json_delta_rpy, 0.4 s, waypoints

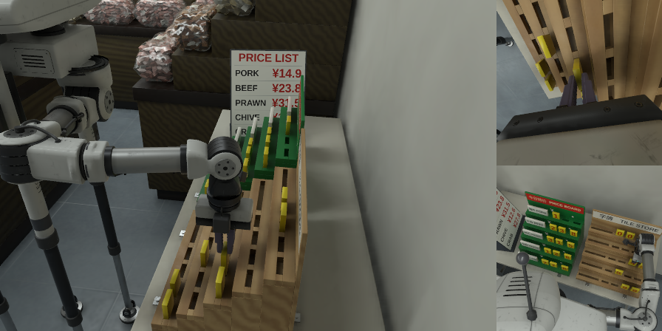R 660 -307 190, 1 -1 -100, 100 0 1, 11. Base. Camera 761 -900 783, -8 84 -54, 99 11 3

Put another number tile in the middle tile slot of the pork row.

{"arm": {"position": {"x": 0.7, "y": 4.1, "z": 73.7}, "grip": 0.00}}
